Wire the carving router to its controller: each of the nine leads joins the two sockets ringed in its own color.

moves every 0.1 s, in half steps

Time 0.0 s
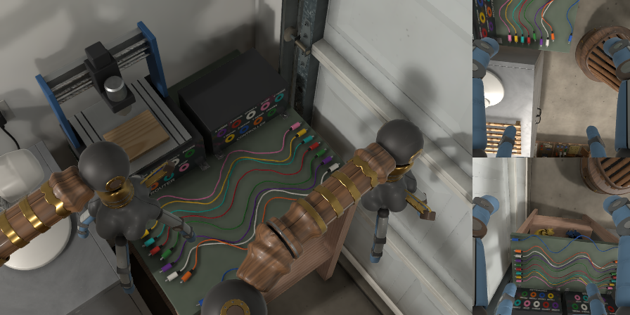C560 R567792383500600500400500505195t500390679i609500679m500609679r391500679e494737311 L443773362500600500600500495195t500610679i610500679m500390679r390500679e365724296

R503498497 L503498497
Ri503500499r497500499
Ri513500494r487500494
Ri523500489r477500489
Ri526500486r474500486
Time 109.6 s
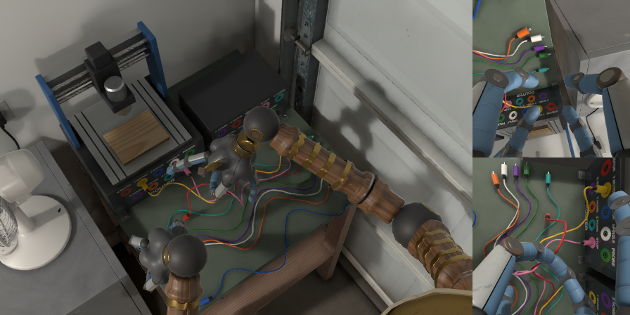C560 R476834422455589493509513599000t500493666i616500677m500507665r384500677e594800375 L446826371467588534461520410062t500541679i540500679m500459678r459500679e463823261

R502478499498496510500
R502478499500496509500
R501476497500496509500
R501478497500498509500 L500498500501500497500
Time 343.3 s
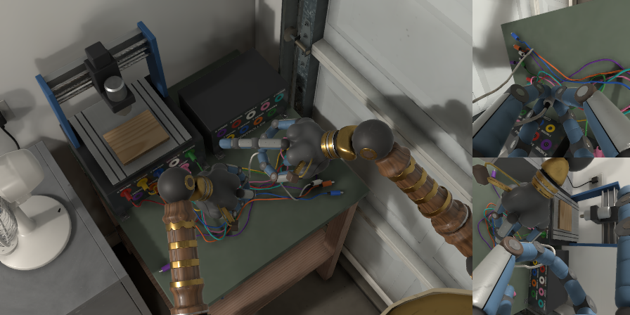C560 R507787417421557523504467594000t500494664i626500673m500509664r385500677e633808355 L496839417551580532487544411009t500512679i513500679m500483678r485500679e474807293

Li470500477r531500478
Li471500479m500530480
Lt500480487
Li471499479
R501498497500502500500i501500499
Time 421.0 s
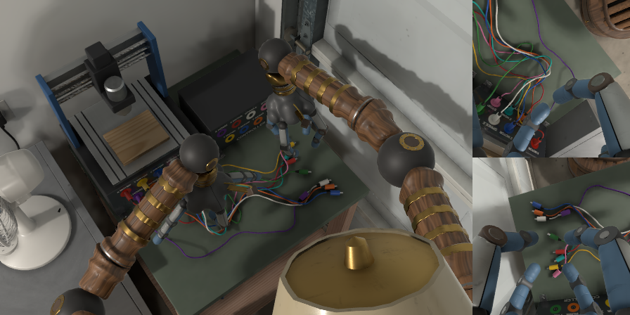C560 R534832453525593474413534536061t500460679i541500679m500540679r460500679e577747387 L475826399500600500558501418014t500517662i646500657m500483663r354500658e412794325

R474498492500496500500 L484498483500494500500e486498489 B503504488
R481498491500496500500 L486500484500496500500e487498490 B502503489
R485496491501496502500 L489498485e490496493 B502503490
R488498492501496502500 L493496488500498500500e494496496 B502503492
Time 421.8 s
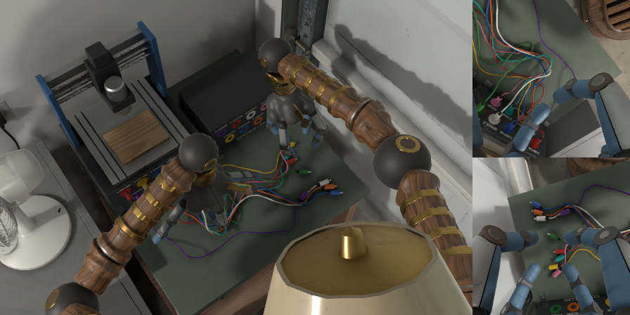C560 R534832453525593474413534536061t500460679i541500679m500540679r460500679e575747386 L475826400500600501557501418014t500517662i646500657m500483663r354500658e409794328

L503498497
hold
hold
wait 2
R502496495e487506499 L502496499e496498511
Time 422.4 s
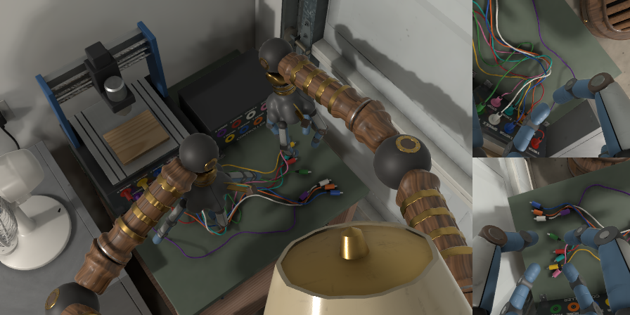C560 R534832453525593474413534536061t500460679i541500679m500540679r460500679e575747386 L475826400500600501557501418014t500517662i646500657m500483663r354500658e409794328

Re492510501 Le491498515
Re492514501 Le490500517
Re492516501 Le487500521
Re493518503 Le486500522
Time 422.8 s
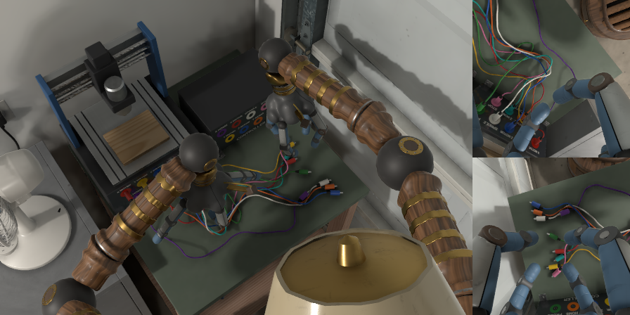C560 R534832453525593474413533536061t500460679i541500679m500540679r460500679e577750387 L475826400500600501557501418014t500517662i646500657m500483663r354500658e406795331

Re495520502 Le486502522
Re493520503 Le486502524
Re493522503 Le486502524
Re490522502 Le487502521
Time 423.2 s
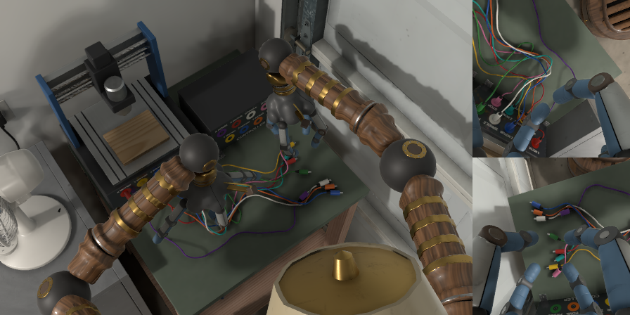C560 R534832453525593474413533536061t500460679i541500679m500540679r460500679e580754388 L475826400500600501557501418014t500517662i646500657m500483663r354500658e403795335

Re490520502 Le489502520
Re489520500 L501498497e490502517
Re487518501 Le494502516
R503500497e487514499 Le497502512
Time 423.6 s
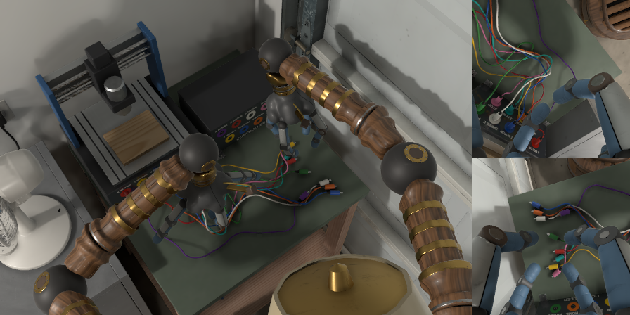C560 R534831453525593474413533536061t500460679i541500679m500540679r460500679e581759388 L474826400500600501557501418014t500517662i646500657m500483663r354500658e400796339

Re485510500 L503500497e498502510
hold
hold
hold
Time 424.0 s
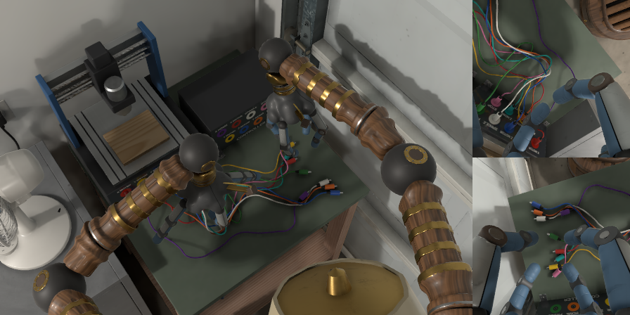C560 R534831453525593474413534536061t500460679i541500679m500540679r460500679e582760388 L475826400500600501557501418014t500517662i646500657m500483663r354500658e400796339

hold
hold
hold
Re484510498
Re483520496
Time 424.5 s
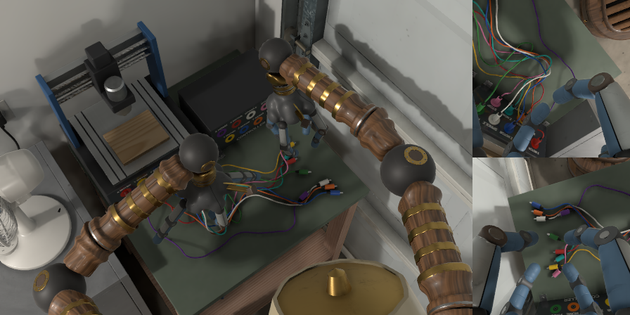C560 R534832453525593474413534536061t500460679i541500679m500540679r460500679e581760388 L475826399500600501557501418014t500517662i646500657m500483663r354500658e400796339

Re482526495
Re481522495
Re478524494
hold
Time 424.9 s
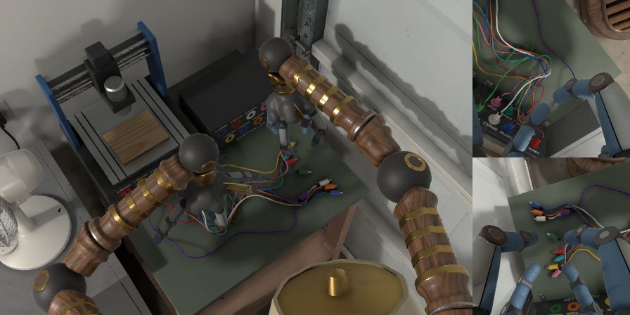C560 R534832453525593473413533537061t500460679i541500679m500540679r460500679e580766387 L475826400500600501557501418014t500517662i646500657m500483663r354500658e400796340

Re481508497
hold
hold
hold
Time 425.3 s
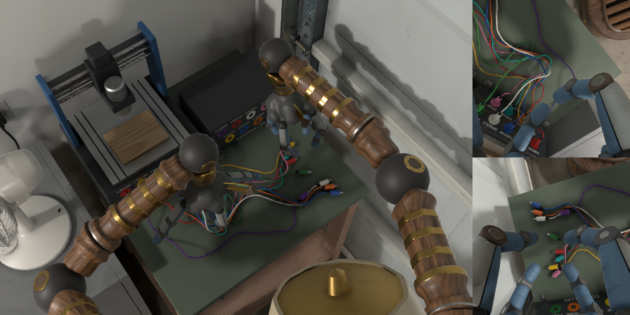C560 R534832453525593474413534536061t500460679i541500679m500540679r460500679e580767387 L475826399500600501557501418014t500517662i646500657m500483663r354500658e400796339

R487518481504504520500e543520499 L525512502500518500500e498476516
R474540466509506540500e598542494 L548526505500536500500e498450529
R474552455508508549500e616562481 L560530508501542502500e502438539
R467552451507510556500e607586466 L562532508500546500500e508434542
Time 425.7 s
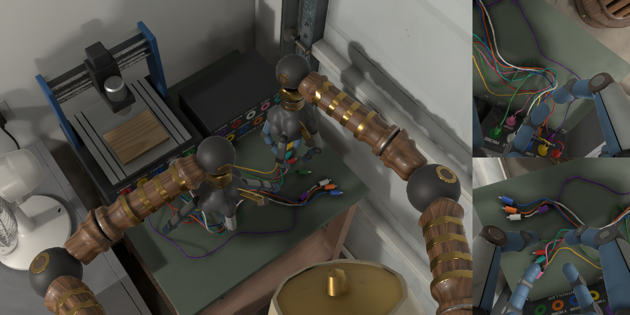C560 R527841446497598479409507542061t500460679i541500679m500540679r460500679e598776385 L484832401499600501534501406014t500517662i646500657m500483663r354500658e399788345

R472538462504508544500 L560538508499546498500e519454538
R486514482503504523500 L556542508499544498500e529484531
L550548504501538497500e535508524
R499500498 L544554505501530497500
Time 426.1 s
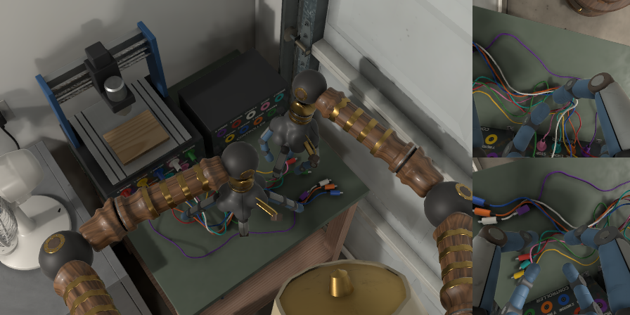C560 R524844443482597482411492544061t500460679i541500679m500540679r460500679e609786380 L496842403500600500504500400014t500517662i646500657m500483663r354500658e405782352

L539558505502526499500
L536564502500522500500
L525548502502514499500
L511520500502506499500
